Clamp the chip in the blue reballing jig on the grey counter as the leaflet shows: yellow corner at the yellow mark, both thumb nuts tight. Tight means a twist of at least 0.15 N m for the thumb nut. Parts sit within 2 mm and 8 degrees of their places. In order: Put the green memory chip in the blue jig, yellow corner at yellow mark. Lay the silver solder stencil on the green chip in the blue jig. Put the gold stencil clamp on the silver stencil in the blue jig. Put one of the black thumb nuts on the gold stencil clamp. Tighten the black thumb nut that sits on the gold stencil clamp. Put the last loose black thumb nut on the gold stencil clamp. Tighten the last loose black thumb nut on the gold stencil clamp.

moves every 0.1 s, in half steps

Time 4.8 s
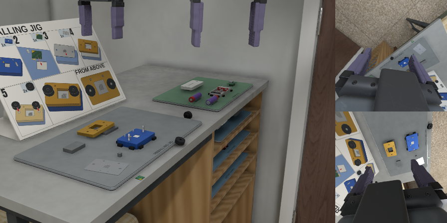C519 R463535492499600497580499441094e459435561 L528529423498600501401499487094e613493450

R500500500500500500460
R502500496500502500460
R505500490499506498460 L502500499
R511500472497520495500 L507500496
R520500449497534492460 L514500491
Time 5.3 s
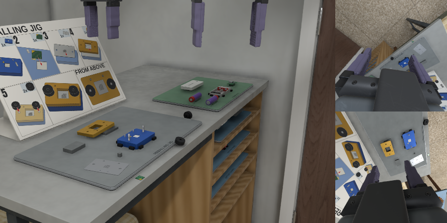C519 R465535487501600495573496432057e460439560 L529529423498600501401498487094e613493450

R530504431498544489460e505564456 L517500489
R535508421497550488470e494546442 L519500488
R534522419498552485500e495544437 L520500490
R534544419498554485500e504550436 L521500489
R536566418499554484500e519566436 L521500489
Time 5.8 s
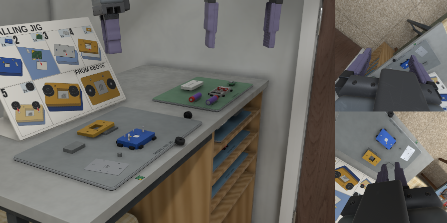C519 R474543465511599490532487406019e461455545 L534529419498600501401498487094e617494451

R536586418499552484500 L520500490
R535596421502552485500 L520500490
R535598421504554483500 L520500490
R533598417504552483500 L519500488
R534600419504552483500 L520500487
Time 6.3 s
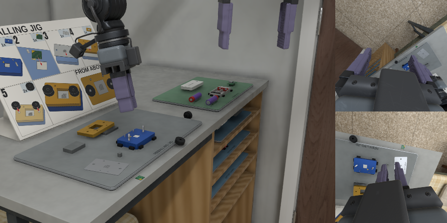C519 R484569443522597485480490403019e474475524 L540529416498600501401498487094e621495451

R532594420504552483500 L520500487
R532586423505550482500 L520500490
R526568436505542485500 L517500489
R519544455504530491500 L517500489
R508524479502516496500 L513500494
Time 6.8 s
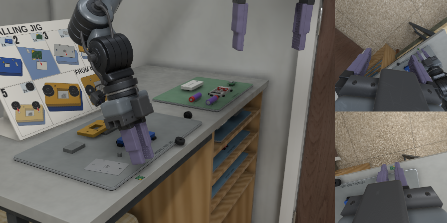C519 R492588426528594481445499417019e488483502 L545529413498600501401498487094e624496451

R502508492502506499500 L506502498
R499502498500502500500 L502500499
hold
hold
R498502501
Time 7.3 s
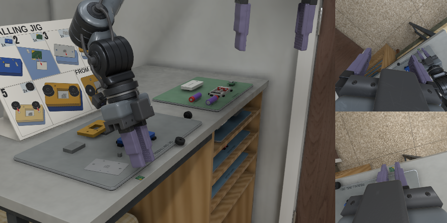C519 R492588425528594480444500417019e489483500 L546529413498600501401498487094e625496452

R499512503500498500500
R502522503500496500500
R502528503500496500500
R499528503
R499522503
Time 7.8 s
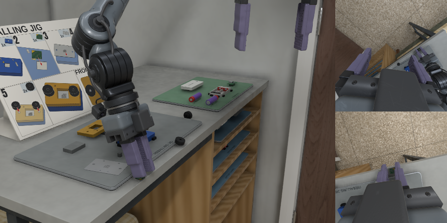C519 R492595426529594481446500416019e491483495 L545529413498600501401499487094e625496452

R498516501
R500512500
hold
R500504500
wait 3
R500502500500500500494 L500500500
hold
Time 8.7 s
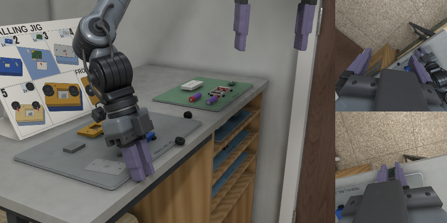C519 R492596426529594481446500416019e492482492 L545529413498600501401498487094e625496452

hold
hold
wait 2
R503500501500500500497
R503500501500500500509
hold
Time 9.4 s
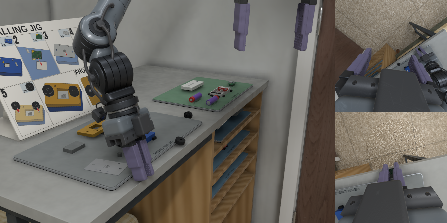C519 R492596426529594481446500416014e492482492 L545529413498600501401498487094e625496452

hold
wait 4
R498488501
R499474506500504500500
R496456519504518502500
R494444532507532503500
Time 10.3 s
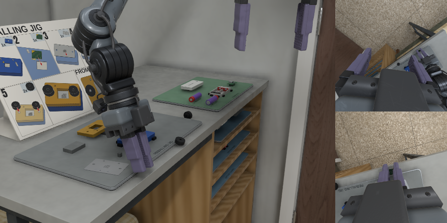C519 R491590428527594481440500420014e489484502 L545529413498600501401498487094e625496452

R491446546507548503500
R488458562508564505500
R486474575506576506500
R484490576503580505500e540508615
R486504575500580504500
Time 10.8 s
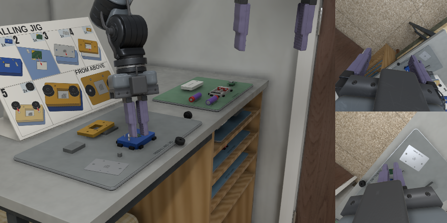C519 R488581445509597475405501468014e493487534 L545529413498600502401498487094e625496452

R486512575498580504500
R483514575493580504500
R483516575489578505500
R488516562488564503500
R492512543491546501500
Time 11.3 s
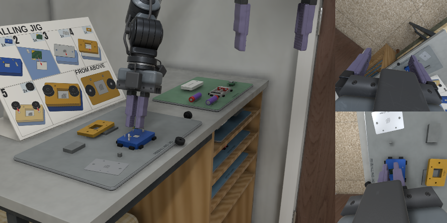C519 R484584465487595471408499539013e506486556 L546529413498600502401499487094e625496452

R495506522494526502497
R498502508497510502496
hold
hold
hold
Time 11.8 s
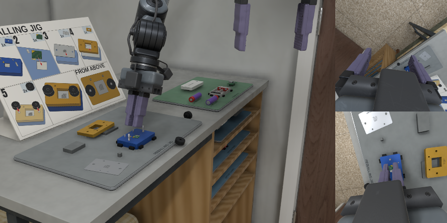C519 R483585468482594470413500550008e510485559 L545529413498600501401498487094e625496452

R502508499500490500511
R505514497500482500500
R505516497497482499500
R502516496497484499500
R502514499500490500500
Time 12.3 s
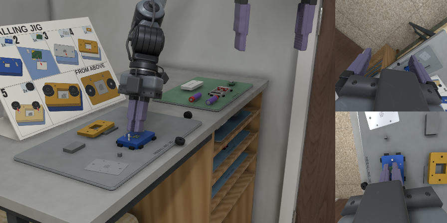C519 R484588467487593467407500538015e507485558 L545529413498600501401499487094e625496452

R501512497500494500500
R501510497
R499508498
R499506498
hold
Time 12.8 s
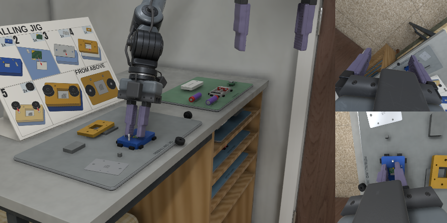C519 R484591467487593466406500535019e507486556 L545529413498600501401498487094e625496452

hold
R500502500500500500495
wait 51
R500502500500500500497
hold
hold
R500502500500500500509
hold
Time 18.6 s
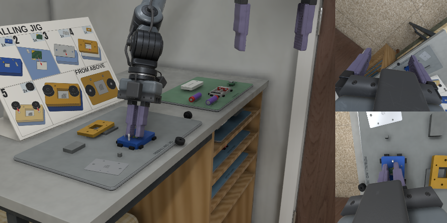C519 R484591467488593466406500535013e506486556 L545529413498600501401498487094e625496452

hold
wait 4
R501498502500502500500
R501496502500504500500
R499496503500510500500
R499498506500516500500
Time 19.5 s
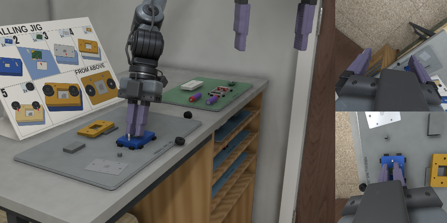C519 R484590467486593467408500539014e507486556 L545529413498600501401498487094e625496452

R500500507500518500500
R498502508500516500500
R499504506500510500500
hold
hold
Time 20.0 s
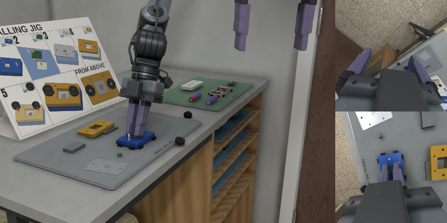C519 R484591468483593469413500549014e510487557 L545529413498600501401498487094e625496452

hold
R500500500500502500500
hold
hold
R500502500
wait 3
R500500500500500500515
R500500500500500500505
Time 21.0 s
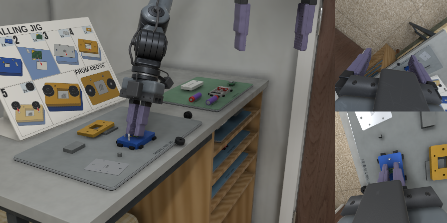C519 R484591468482593469413500550014e511487557 L545529413498600501401499487094e625496452

hold
hold
hold
hold
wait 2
R498496497
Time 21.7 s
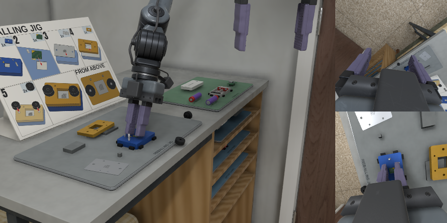C519 R484591468482593469413500550019e511487557 L545529413498600501401498487094e625496452

R496492493
R496492493
hold
R500498500
hold
hold
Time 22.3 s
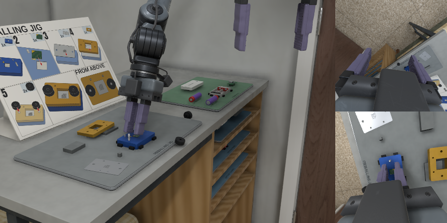C519 R483589467482593469413500550019e510487557 L545529413498600501401498487094e625496452

hold
R500500500500500500481
hold
hold
hold
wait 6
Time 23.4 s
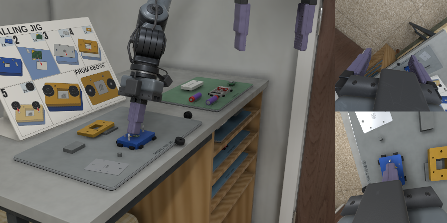C519 R483589467482593469413500550000e510487557 L545529413498600501401498487094e625496452

R500504500
R500508500
R500508500
R500506500
hold
R501504502
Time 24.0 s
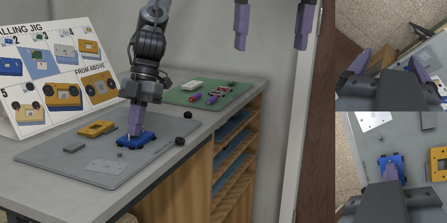C519 R483591467482593469413500550000e511487556 L545529413498600501401498487094e625496452

R502504503
hold
hold
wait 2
R502494503
R502484503
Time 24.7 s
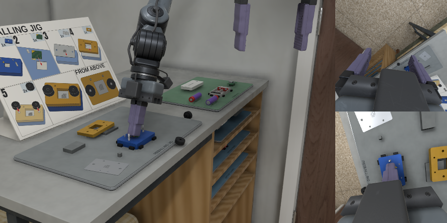C519 R483590468482593469413500550000e511487557 L545529413498600501401499487094e625496452

R501478502
R500478500500500500526
R500486500
hold
hold
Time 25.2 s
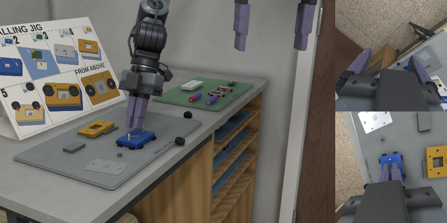C519 R483586468482593469413500550016e510486559 L545529413498600501401498487094e625496452

hold
hold
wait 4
R497494495501506497537
R494486487502516496500
R485478469504538495500
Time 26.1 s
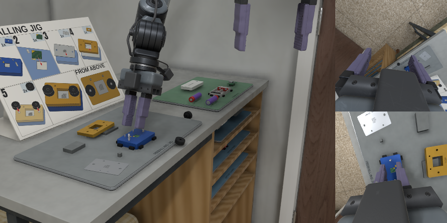C519 R483584467482594471416501555028e512486558 L545529413498600501401498487094e625496452

R477474453506558491500
R474482441507572493500
R471494436507580496500
R471502436506584498500
R469506437504584502500
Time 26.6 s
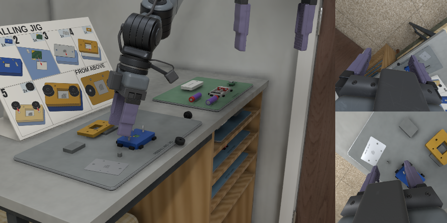C519 R475581451474596491470501595063e518495535 L545529413498600501401499487094e625496452

R469514437503580508500e476506380
R472520442502576511500e477496377
R477518456501560509500
R486512471500538507500
R492508488502518506500
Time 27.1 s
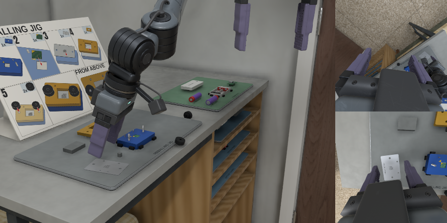C519 R469585437468594510530500595063e515495507 L545529413498600501401498487094e625496452

R498502497499506503500
hold
R500500500500500500500
hold
hold
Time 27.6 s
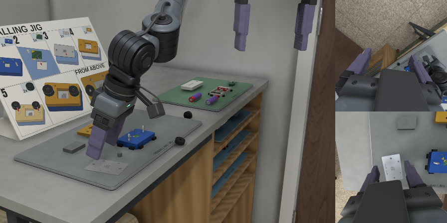C519 R469586437468594511533500594063e515494505 L545529413498600501401499487094e625496452

R498514501
R498526501
R499528498
R502528499
R500522500
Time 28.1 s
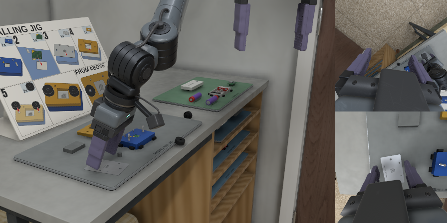C519 R469592437467594511533500594063e515493501 L545529413498600501401499487094e625496452

R500516500
R500512500
hold
R500502500
R500502500500500500460
R500502500500500500460
R500502500500500500460
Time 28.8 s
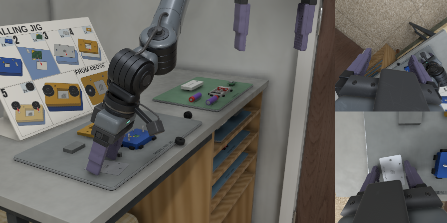C519 R468594437468594511533500594063e515493499 L545529413498600501401498487094e625496452

hold
hold
R501502502500500500490
R501502502500500500490
R501502502500500500490
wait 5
R501490502500498500500
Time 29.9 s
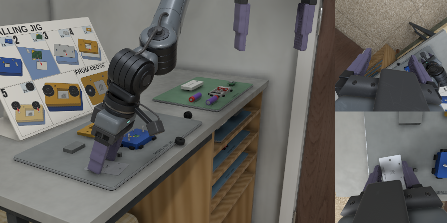C519 R468594437468594511533500594052e515493499 L545529413498600501401498487094e625496452

R502474506502494499500
R508452521501476494500
R515440535500454493500
R524452556501432490500
R530470566501416490500e510498638
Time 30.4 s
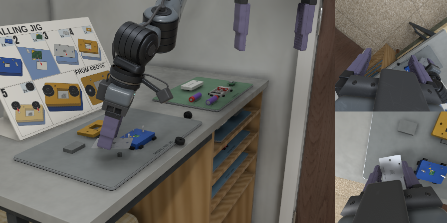C519 R472582444471596501500499600052e516496522 L545529413498600501401498487094e625496452

R532488570498410494500e510488631
R532502570496408498500
R532512570495408503500
R532518565493414507500
R525516550493434507500
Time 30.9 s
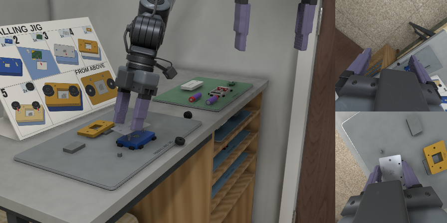C519 R481583463479595477425500566052e514489553 L545529413498600501401498487094e625496452

R517512534495456503500
R510508515498478501500
hold
R500500500
R498500501500500500500
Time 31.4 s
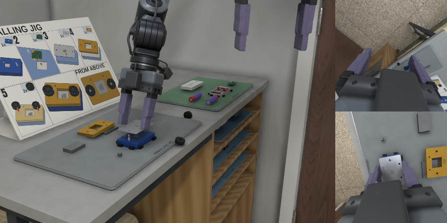C519 R483585467483594471413500549052e510486559 L545529413498600501401498487094e625496452

hold
hold
hold
R500504500
R500508500
R502510499498500501500
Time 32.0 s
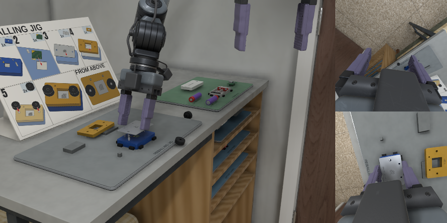C519 R483586468483594471413499549052e510486558 L545529413498600501401498487094e625496452

R502510499
R500512500
R500512500
R500510500
R500510500
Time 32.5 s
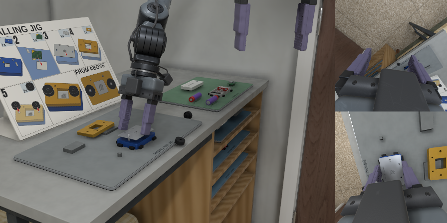C519 R483589467482594470413499549052e511487557 L545529413498600501401499487094e625496452

R498510501
R500510500
hold
R500502500
hold
hold
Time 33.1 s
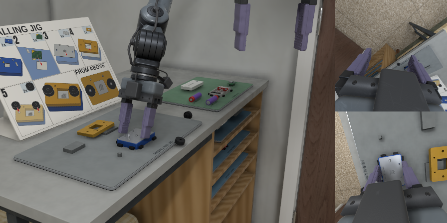C519 R483591468482594470413499549052e511487556 L545529413498600501401499487094e625496452

R500500500500500500515
R500500500500500500508
hold
hold
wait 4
R498490501
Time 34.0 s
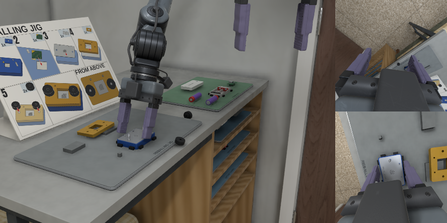C519 R483590468482594470413499549060e511487556 L545529413498600501401498487094e625496452

R497480502501506497500
R488466510502522489500
R477458517502540480533
R465466523504560473500
R457482530507574470500
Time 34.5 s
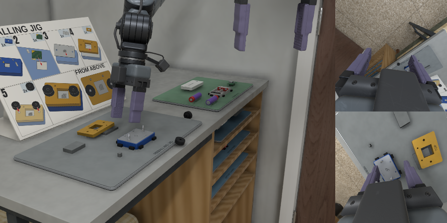C519 R477582472488597478438510578064e517488557 L545529413498600501401498487094e625496452

R454494532508580469500
R453502534511584469500
R452506533516584473500
R454510532518584477500
R455512531519582478500
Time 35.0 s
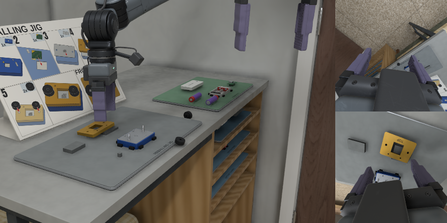C519 R464583481503600494515506599093e526496536 L545529413498600501401498487094e625496452

R460514530520576483500
R466512521517560489500
R476508515513540494500
R488504508508520497500
R495500503
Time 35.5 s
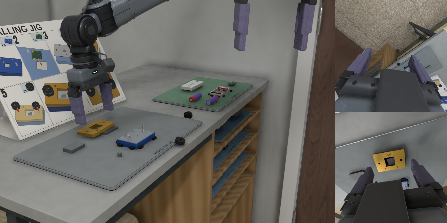C519 R458585486511599503553492584093e522497526 L545529413498600501401498487094e625496452

R497500499500500500500
R499500498
hold
hold
R500516500e485498507
R500534500
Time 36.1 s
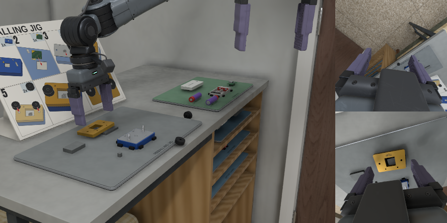C519 R458587486511599502553492584093e520497526 L545529413498600501401499487094e625496452

R498536501
R502530499
R500520500
R500510500
R500504500
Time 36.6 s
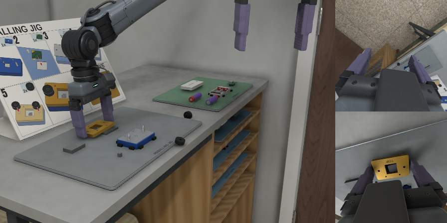C519 R457594486511599503553492584093e516496526 L545529413498600501401498487094e625496452

hold
hold
R500500500500500500460
R500500500500500500460
R500500500500500500460
R500500500500500500460
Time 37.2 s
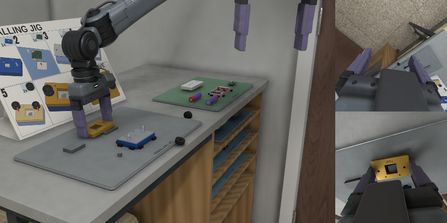C519 R458594486511599502553492584083e516496526 L545529413498600501401499487094e625496452

R500500500500500500490
R500500500500500500490
R500500500500500500490
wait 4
R500488500
R502474499498494501500
R508454495496474500500
R515444493496454500500
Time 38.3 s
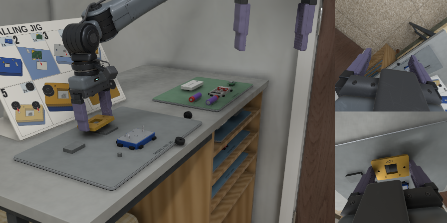C519 R458588485510599502545494589083e520496527 L545529413498600501401499487094e625496452

R519456488494434502500
R525476487493416500500
R526490486493408500500e477492527
R525496484491408501500e467490533
R526500486491410501500
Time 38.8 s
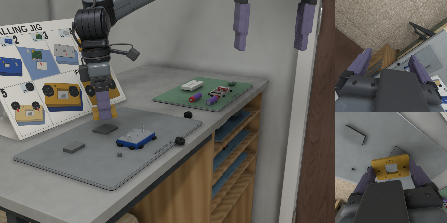C519 R465581481507600502470500595083e518495534 L545529413498600501401498487094e625496452

R528502485493408500500
R528500485494408502500
R525500484494408502500
R526504486494408502500
R525504484496410500500
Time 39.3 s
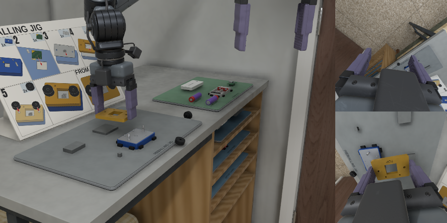C519 R472582477504600501407503536083e506491542 L545529413498600501401498487094e625496452

R528506485496408500500
R527508483495408503500
R525510484497410502500
R526508486497410502500
R525506484497410502500
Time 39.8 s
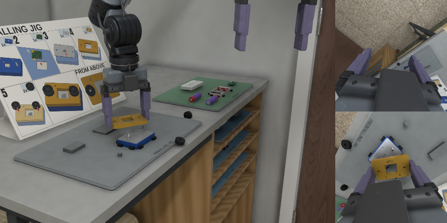C519 R480584473501600500413501451083e493485543 L545529413498600501401498487094e625496452

R525508487499416503500
R519506488499434503500
R512502492498456501500
R507500496500478500500
R502500499500494500500
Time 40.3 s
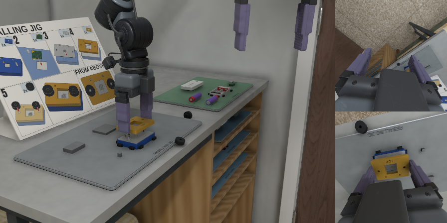C519 R484585470500600500451500413083e487482540 L545529413498600501401499487094e625496452

hold
hold
hold
hold
R500502500
R500506500
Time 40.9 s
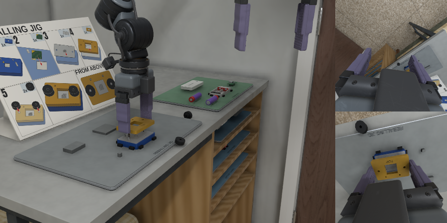C519 R484586470500600500451500413083e487482540 L545529413498600501401498487094e625496452

R502508499
R500510500
R500510500
R500510500
R500510500
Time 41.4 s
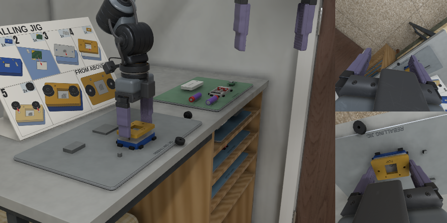C519 R485589470500600500451500413083e487483539 L545529413498600501401498487094e625496452

R500510500
R499510498
R499510498
R500506500
hold
